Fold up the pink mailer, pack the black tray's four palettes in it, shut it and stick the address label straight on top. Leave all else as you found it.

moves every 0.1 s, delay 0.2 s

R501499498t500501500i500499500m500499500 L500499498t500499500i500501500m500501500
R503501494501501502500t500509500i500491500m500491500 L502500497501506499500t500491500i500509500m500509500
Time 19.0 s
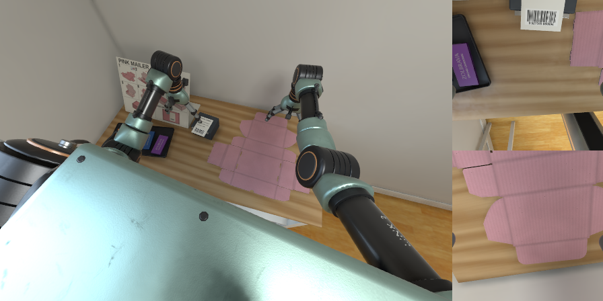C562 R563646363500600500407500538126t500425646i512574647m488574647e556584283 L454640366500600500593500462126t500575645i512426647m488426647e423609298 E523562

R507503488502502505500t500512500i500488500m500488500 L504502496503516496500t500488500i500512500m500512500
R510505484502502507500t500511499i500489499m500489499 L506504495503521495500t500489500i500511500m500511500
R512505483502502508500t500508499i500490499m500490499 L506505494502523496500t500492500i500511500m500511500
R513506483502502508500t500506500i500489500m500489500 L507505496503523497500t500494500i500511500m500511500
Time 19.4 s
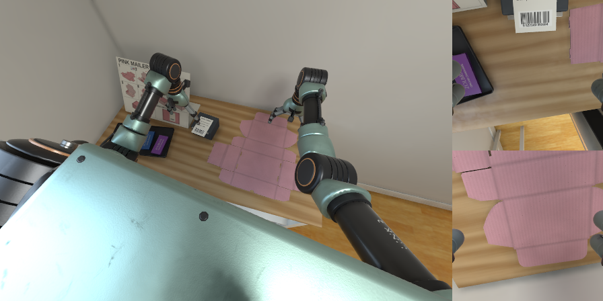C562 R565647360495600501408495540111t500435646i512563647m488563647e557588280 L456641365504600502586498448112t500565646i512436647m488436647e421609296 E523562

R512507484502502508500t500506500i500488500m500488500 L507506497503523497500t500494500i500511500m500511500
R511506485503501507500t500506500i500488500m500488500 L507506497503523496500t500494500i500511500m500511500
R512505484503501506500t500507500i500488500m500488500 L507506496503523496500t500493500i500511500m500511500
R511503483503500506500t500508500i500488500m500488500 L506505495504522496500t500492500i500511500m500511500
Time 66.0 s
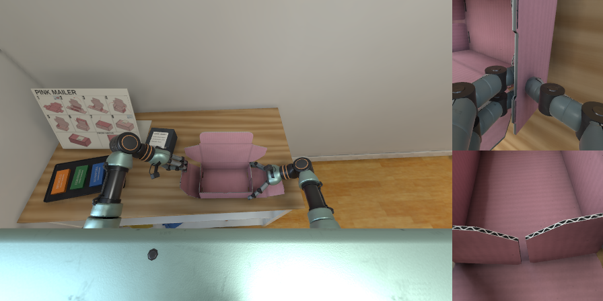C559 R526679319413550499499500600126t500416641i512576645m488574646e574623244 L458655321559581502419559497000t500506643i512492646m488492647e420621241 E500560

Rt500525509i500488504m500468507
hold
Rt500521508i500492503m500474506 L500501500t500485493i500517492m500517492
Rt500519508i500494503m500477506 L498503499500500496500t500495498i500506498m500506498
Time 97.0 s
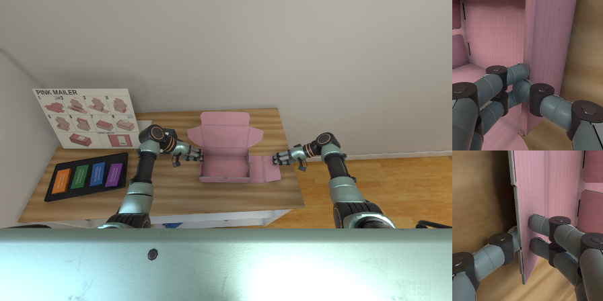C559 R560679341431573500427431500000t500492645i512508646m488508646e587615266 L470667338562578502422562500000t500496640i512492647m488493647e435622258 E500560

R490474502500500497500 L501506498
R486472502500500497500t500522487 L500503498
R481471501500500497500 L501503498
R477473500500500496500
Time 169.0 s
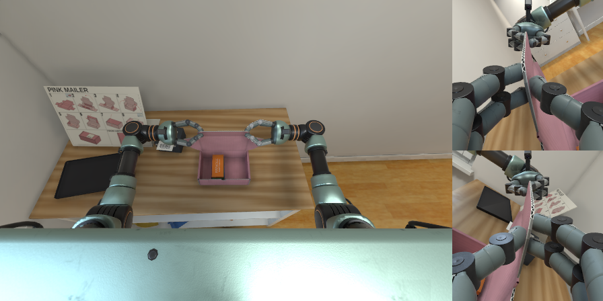C559 R521625342400500498498435576000t500492645i512510647m488504646e576619264 L475624341600500502502564423000t500508645i512491647m488496646e424618260 E500560

R501514483536500500500m500489495 L499515483536500502500
R501515485536500499500 L499516485536500502500
R501516486536499498500 L499516486537500503500
R501516487537499496500 L499517488537500504500
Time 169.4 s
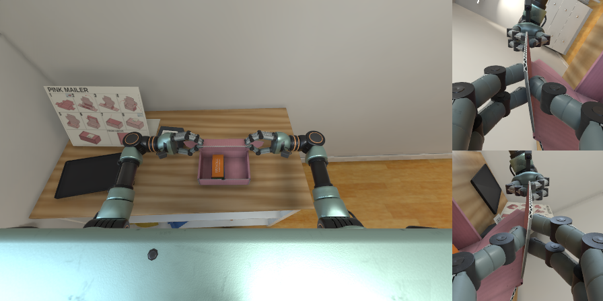C559 R521631333400500498499403526000t500492645i512509647m488505646e577621254 L475630332600500502500597474000t500508645i512492647m488495646e423621251 E500560

R501516489536500495500 L499516490536500505500
R501516491535501495500 L499516492535499506500
R501515494534502495500 L500516494535498506500
R501515496534503494500 L500515496535496506500
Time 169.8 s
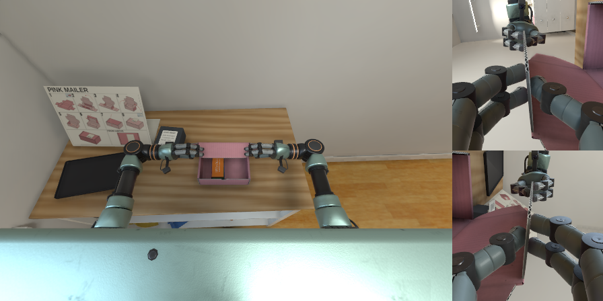C559 R522638328400506500495404472000t500492645i512509646m488505646e578622249 L475638327600505504494596527000t500509645i512492647m488495646e422621246 E500560

R501514497534505494500 L500514497534495506500
R501513498533506494500 L500513498533494506500
R501512499532506494500 L500512499532494506500
R501512501530507494500 L500511501530493507500
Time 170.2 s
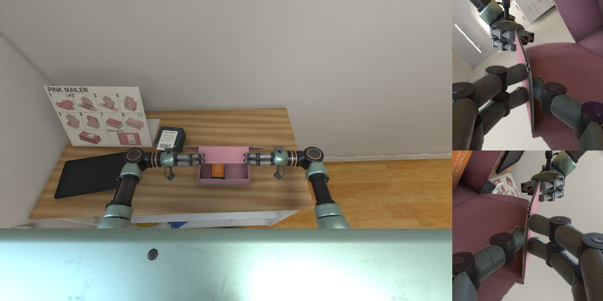C559 R522644327401511510485431429000t500492645i512508646m488505646e578623242 L476644326598510514483569570000t500509645i512493647m488495646e423622239 E500560

R501509502522506494500 L500508501522494507500
R501499501497500499500 L499498500497500501500
R501488500471494506500 L499487500471506494500
R501482502457492508500 L499482502458508491500
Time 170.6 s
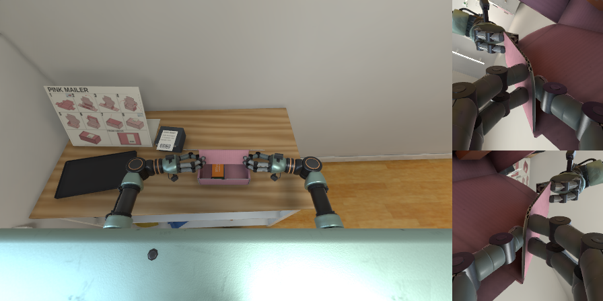C559 R522648328403512522475463411000t500491645i512508646m488506646e577623238 L476648327596512526471538588000t500510646i512493646m488495646e423622234 E500560

R501480504452492508500t500512494i500491496m500491496 L499479504453508491500t500488494i500510495m500507497
R501478505451494508500t500504498i500497499m500497499 L499477505452506492500t500496498i500503499m500503499
R501477506452496507500t500499500i500501500m500501500 L499476506452504492500t500501500i500499500m500499500
R501479507459498506500t500498500i500503500m500502500 L499479507458502493500t500502500i500498500m500498500
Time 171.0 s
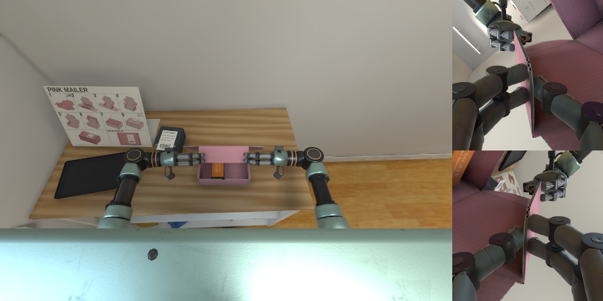C559 R522642328401510506488419442000t500491645i512508646m488505646e578622246 L475642327599510510486580558000t500509645i512493646m488495646e422622242 E500560

R501483508466500504500t500497500i500504500m500503500 L500483508466501495500t500503500i500497500m500497500
R500488507474500503500t500496500i500504500m500504500 L500488507474500497500t500504500i500496500m500496500
R503491506481500502500t500489500i500511500m500513500 L497491505481500498500t500511500i500488500m500487500
R516492504484500502500i500509500m500512500 L483493503484500498500t500509500i500490500
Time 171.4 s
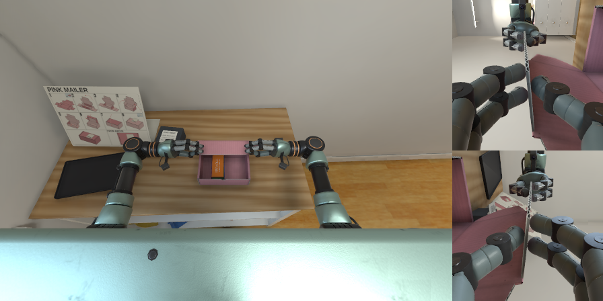C559 R522633331400503498497400506005t500488646i512511646m488508646e578621254 L475632330600502502498600494005t500513646i512490647m488493646e423621251 E500560

R531494503483501501500 L469494503483499499500m500490500
R534497504478502499500t500498500 L466497504478498501500
R530500506472503497500m500502500 L470500506472497503500
R525507510467505495500 L476507509467496505500
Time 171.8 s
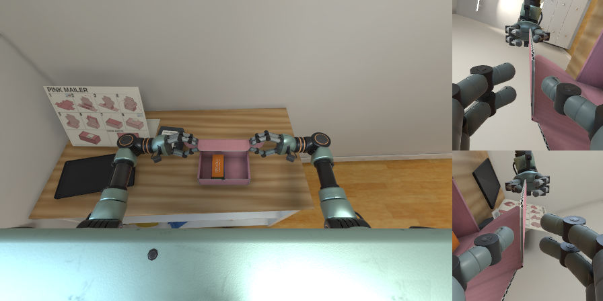C559 R529630334400501498499404529024t500478646i512520646m488519646e583619256 L468630332600500502500596471024t500522646i512480647m488481646e417619252 E500560

R520513512464506493500 L480513512464494507500
R516518514463507491500 L483518514463493509500
R515519514464507490500 L485519515463493510500
R514520514463507490500 L486519515463493510500
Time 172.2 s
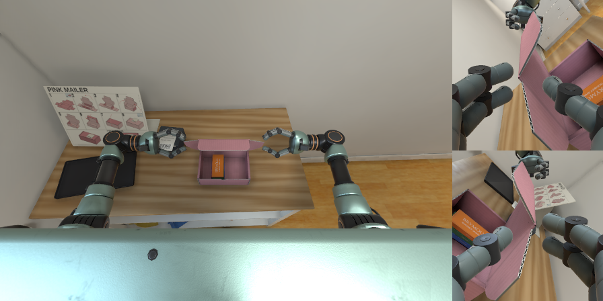C559 R540633338400509503496429570026t500478646i512521646m488521646e590616258 L457633337599509507498571430026t500522646i512479647m488479646e411615255 E500560

R513518514465507490500 L487518514466493509500
R508511508479505494500 L492511508479496506500
hold
R500499498499500499500
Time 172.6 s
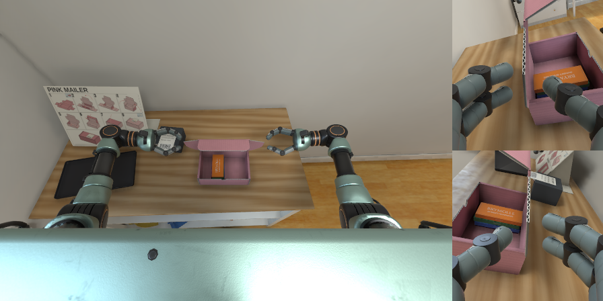C559 R546643345403526503497476597026t500478646i512521646m488521646e590614265 L450642343596526507501524403026t500522646i512479647m488479646e410613262 E500560

hold
L500499499500500500500
hold
hold
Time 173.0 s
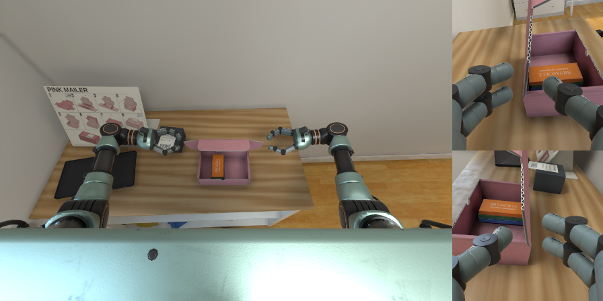C559 R547644346404529503498483599026t500478646i512521646m488521646e590613266 L449643344596529506501517402026t500522646i512479647m488479646e410612263 E500560

hold
hold
hold
hold
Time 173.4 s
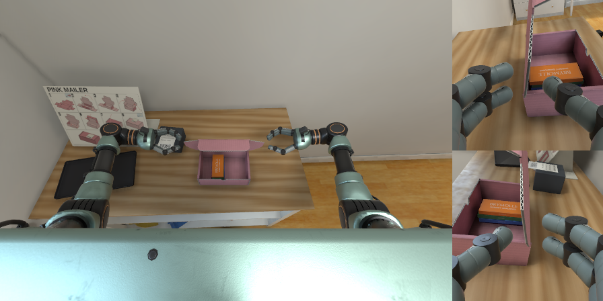C560 R547644346404529503498483599026t500478646i512521646m488521646e590613266 L449644344596529506501517401026t500522646i512479647m488479646e410612263 E500560

hold
R488502498502502501500 L512503500502501500500
R476506497503503501500 L524506501503502500500
R474507497502502501500 L526506501
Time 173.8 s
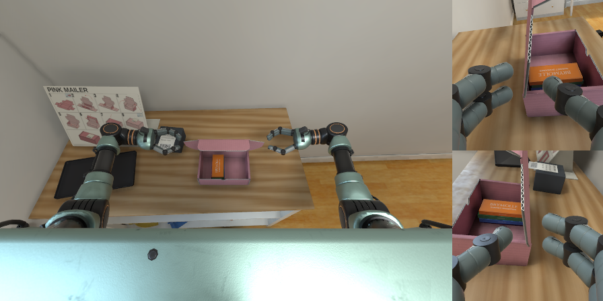C560 R545644346404528504499482598026t500478646i512521646m488521646e589614265 L451644344596528506500518402026t500522646i512479647m488479646e412613264 E500560

R479505499501501500500t500505500i500496500m500496500 L520505500501500501500t500495500i500505500m500504500
R488503499t500506500i500495500 L512503500t500494500i500506500
Rt500506500m500495500 Lt500494500i500506500m500504500
Rt500506500i500495500m500495500 L500499498t500494500i500506500m500504501
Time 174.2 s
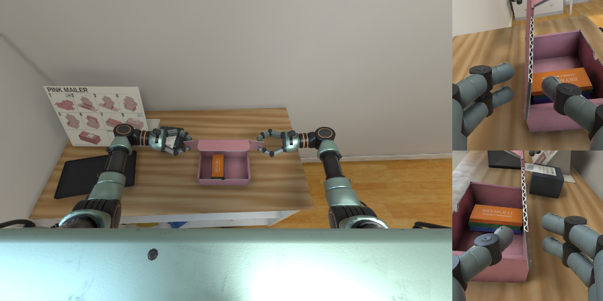C559 R536647345404528507501480598020t500482646i512518647m488518646e584617263 L460647345596529505499520402020t500519646i512483647m488482646e417615264 E500560

Rt500506500i500495500m500495500 Lt500494500i500506500m500504501
R500499498t500506500i500495500m500495500 Lt500494500i500506500m500505500
Rt500506500i500495500m500495500 Lt500494500i500506500m500506500
Rt500506500i500495500m500495500 Lt500494500i500506500m500506500
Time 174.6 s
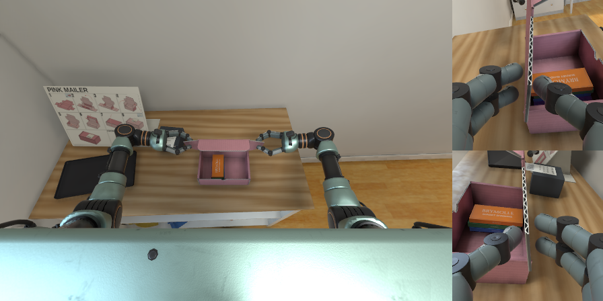C559 R536647345404528507501480598009t500488646i512513647m488514647e584617263 L460647345596529505499520402009t500512646i512489647m488485647e417615264 E500560

R500499498500502500500i500495500m500495500 L500499498500499499500t500497500m500506500
R499499496499509502500t500502500i500499500m500499500 L501500494499490498500t500500499i500501499m500506499
R498500493499516503500t500506497i500496498m500496498 L502501490498481497500t500494497i500506497m500504498
R497501489499519504500t500511494i500493496m500493496 L503501487499477496500t500488495i500509496m500506497
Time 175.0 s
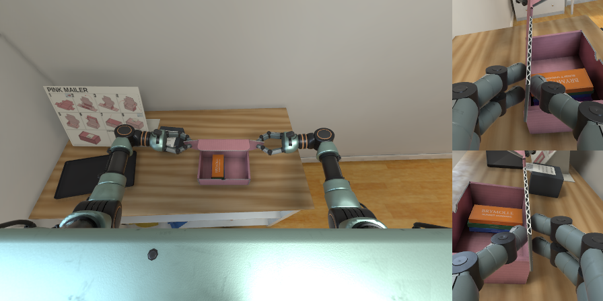C560 R536647345404527510504480598000t500492647i512509647m488510647e584617261 L460647344596528508502520402000t500509647i512492648m488491647e417615263 E500560

R496501488499521504500t500513493i500491496m500489495 L504501487499476495500t500485493i500511495m500509495
R495501489499523505500 L505501487499476494500
R493501488500524505500m500488495 L507501488500476495500t500488494i500511495m500512495
R490501488500524505500t500510495 L510501488500476495500
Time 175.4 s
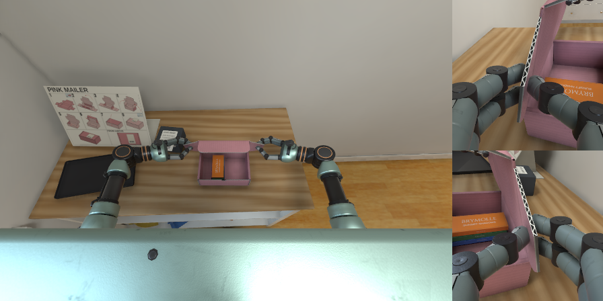C559 R535648342410523537534483593000t500495645i512509646m488511647e586620245 L461648341589523539536516408000t500507645i512493647m488490647e414619243 E500560

R487501487500524505500i500491496 L513501487500475495500i500512495
R484501488500524505500 L517501488501476495500
R481500490501523505500 L520501489501476496500
R475500492501521505500 L526501492500476496500
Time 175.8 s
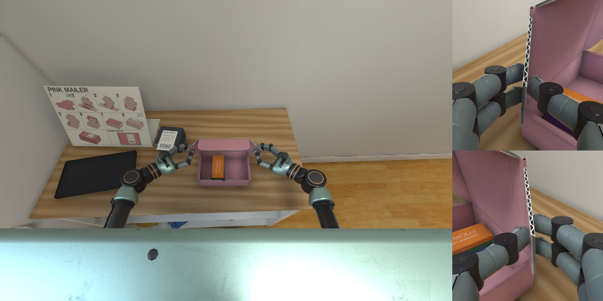C559 R531648337430517570569488571000t500495645i512510646m488510646e575621219 L465648336568517572571512430000t500506645i512491647m488492646e425621217 E500560

R473500495500517504500i500488496m500491497 L529501494500479496500i500514494m500509496
R485500498500507501500 L516500497500492499500
R498500499500496498500t500510495i500490497m500494498 L501500499500507502500t500490495i500512495m500506497
R506500502500486497500t500503499i500495499m500497499 L491500502500516503500t500497499i500506499m500504499
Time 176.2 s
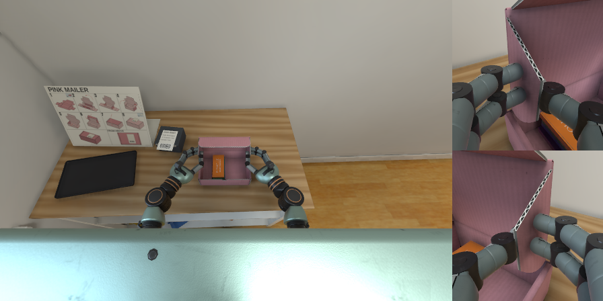C559 R524649335450513585585492552002t500493646i512514647m488510646e555619209 L473649334545514588588508453002t500508646i512487648m488491647e446619207 E500560

R510500503500481496500t500499500i500499500m500500499 L488500503500520503500t500501500i500501500m500501500
R512499504500480496500t500498500i500501500m500501500 L487500504500520503500t500503500i500499500m500499500
R513499505500481497500t500497500i500503500m500503500 L487499505500519504500t500503500i500497500m500497500
R512499506500483497500t500496500i500504500m500504500 L488499505500517504500t500504500i500496500m500496500
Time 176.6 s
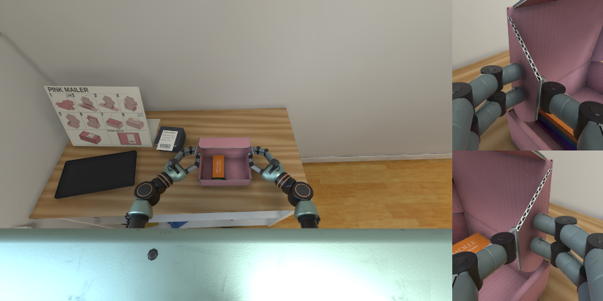C559 R528649335435516574573488567003t500491646i512513647m488510646e566621213 L469649334563516576575511435003t500509646i512488648m488491647e434620211 E500560

R510499504500485497500t500486499i500512499m500514500 L489499504500514503500t500512500i500490499m500488500
R510499499500488498500i500508499m500513500 L490499499500512502500t500512499m500488500
R511500494501490498500i500504500m500508501 L490499494500510502500i500494499m500492500
R515500488502488497500m500501500 L486500488501512502500
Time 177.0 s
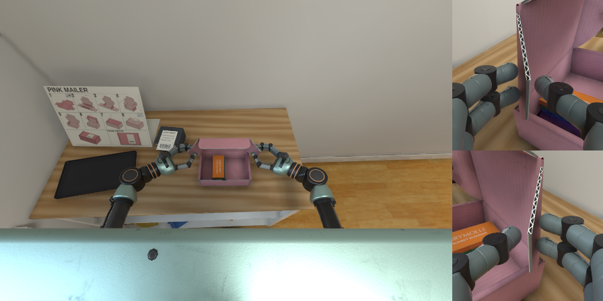C559 R533648336419519555553486584024t500480645i512522646m488521646e582621226 L464649335580520557555515418022t500520646i512480647m488481647e418620224 E500560

R517500485503486497500t500495500i500504500m500503500 L482500485504514503500t500503500i500497500m500497500
R514498490507487496500t500490500i500509500m500509500 L485498490508514504500t500510500i500490500m500490500
R509496496512487495500 L491496496511513505500i500491500
R504493502515487495500 L497493503515512505500
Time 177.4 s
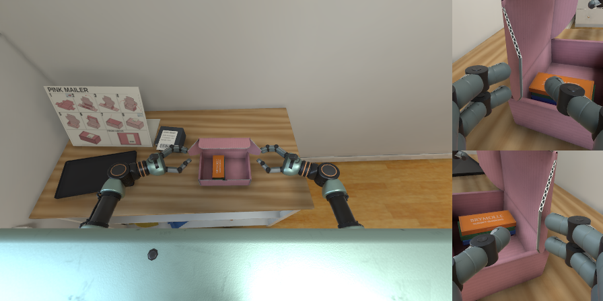C559 R538649332411521541538481591033t500475645i512524647m488524646e590619230 L458649331587521544540520411031t500525645i512476647m488477647e410618227 E500560

R501492506517488494500 L500492506518512505500
R499491508519489494500 L501491507519512506500
R498491508519489495500 L501491508519512506500
R499491507519488495500 L501491508519511505500
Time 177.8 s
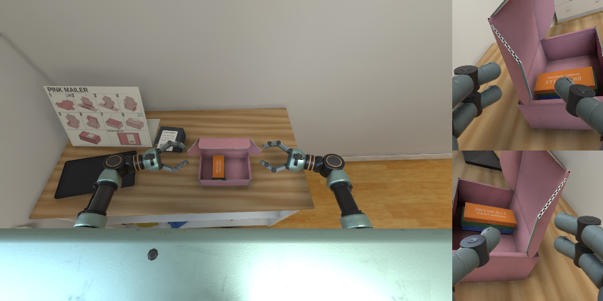C559 R540646333406520529518456588047t500467645i512531647m488532646e592618237 L457646332593519532521544413047t500533645i512469647m488469647e408617235 E500560

R499491508519488494500 L501491507519511505500
R499491508519488494500 L501490507519512506500
R499490508519488494500 L502490508519512506500
R499490508519489494500 L502491508518511506500
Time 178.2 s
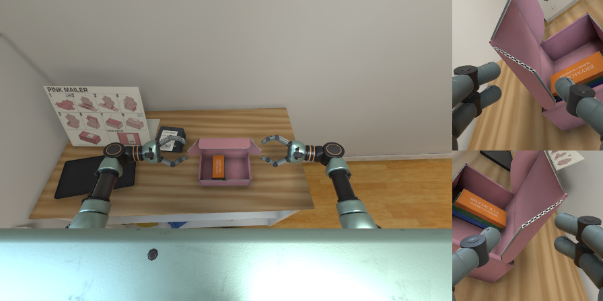C559 R539642336404520518499432573048t500467645i512531647m488532646e591618246 L457643335596520521501569427048t500533645i512468647m488469647e409617244 E500560

R499490507519489495500 L501491508519512506500
R499491507519488495500 L501490507519512505500
R499490508519488494500 L501490507519512505500
R499490508518489494500 L501490508519511506500
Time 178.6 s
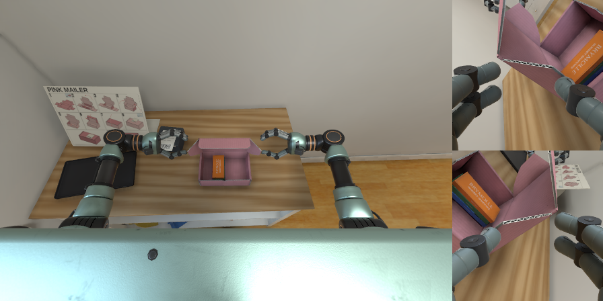C559 R539638340403525506480413545048t500467645i512531647m488532646e589617258 L458638339596525508481587455048t500533645i512468647m488469647e411616255 E500560

R498491507518489495500 L501490507518511506500
R499494503511493497500 L501494503510507503500
hold
hold
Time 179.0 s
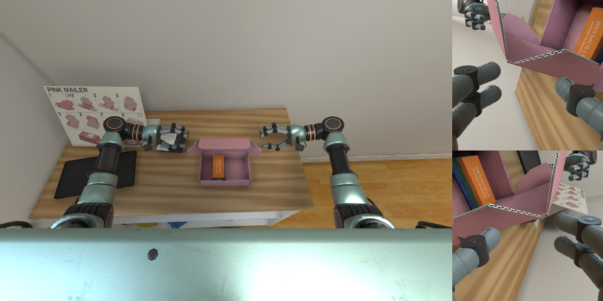C560 R538635343405531498470407519048t500467645i512531647m488532646e587615264 L458635342595531501470593479048t500533645i512468647m488469647e413614262 E500560

hold
R493501501497500498500 L510500500499499502500
R486503502494501496500t500498500i500503500m500502500 L520502501496498505500t500502500i500497500m500497500
R483503499489502495500 L521502498489497506500
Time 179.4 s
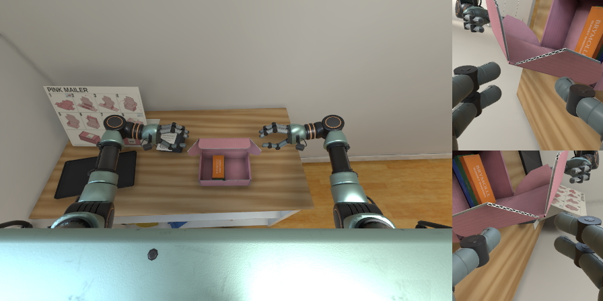C559 R537635343405532497468407521048t500467645i512531647m488532646e586615266 L460635342595532501469593479048t500533645i512468647m488469647e414614263 E500560

R483502494484503495500i500502500m500502500 L519501494484496505500i500498500
R483501491484504497500 L518501491483496501500m500499500
R481501490486505500500i500499500m500499500 L519502490485495498500t500499500i500501500m500501500
R484503490493504503500t500504500i500497500m500497500 L516503489493497497500t500495499i500504499m500504499
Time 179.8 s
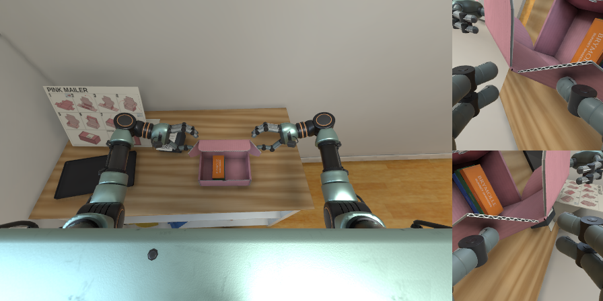C560 R530637342407537494463416540052t500465645i512534647m488534646e580617265 L468637340593538498465584459052t500535645i512466647m488466647e420617262 E500560

R488504489502501503500t500509499i500493499m500493499 L512504489502499498500t500490499i500507499m500507499
R493506486510498502500t500514497i500490498m500490498 L507506487510502499500t500486497i500510498m500510498
R498508483515495501500t500498500i500501500m500502500 L503508483515504499500t500502501i500498501m500498501
R500510480518494501500t500494502i500505501m500505501 L501509480518505499500i500495501m500495501
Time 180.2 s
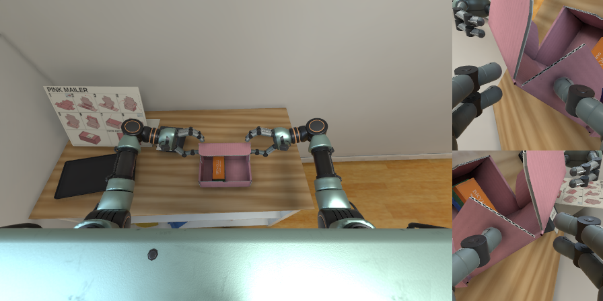C560 R525638338406535496467416543043t500470645i512529646m488529646e578619261 L473639337594535500468584456042t500530645i512471646m488471646e423619258 E500560

R500512479520494501500t500492502i500505501 L501512479520506499500t500508502i500495501
R500513479520494501500t500494501 L501514479521506499500t500506501
R500515481520494501500t500496501i500501500 L501515481520506499500
R499516483520494501500 L500516483519506499500
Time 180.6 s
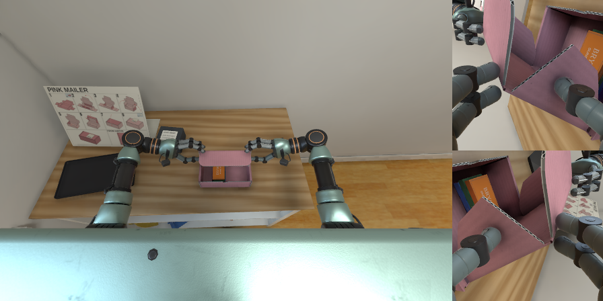C559 R525644329406534497466407512050t500466646i512533647m488532646e579621251 L474644328594535502466593487049t500534646i512467647m488468647e422621247 E500560

R499517484520494500500 L500517484519506500500i500501500
R500514487517496496500i500499500 L500514487518505504500
R501510491515497492500t500503499i500498500m500498500 L499510490515503508500t500498500i500503500m500502500
R503505494512499487500t500507498i500495499m500495499 L497505494511500513500t500493499i500506499m500505499
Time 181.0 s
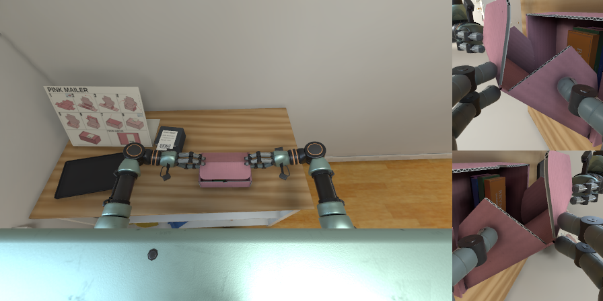C559 R525651323406535499466407486052t500464646i512534647m488532646e579622245 L474651322594535503465593513052t500536646i512466647m488468647e422622242 E500560

R503501497508502484500t500510498i500492499m500493499 L497501497508498516500t500488498i500509499m500508499
R502499498504502489500t500505499i500494499m500497500 L498499499505498511500t500492498i500508498m500505499
Rt500497501i500499500m500504501 Lt500504501i500502500m500496501
R501500501 L499500501500500501500t500507501
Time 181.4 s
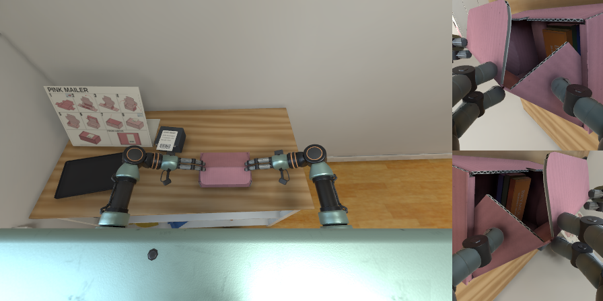C559 R526653321414551506449419472042t500471644i512533647m488527646e579623239 L473653320585551510448581526041t500528645i512467647m488473646e422622236 E500560

R500500501500500500500 L499500501i500501500
R500499500m500502500
Rt500499500i500498500 Li500503499
Rt500497500i500500499m500503500 L499499498t500504500i500500499m500495500
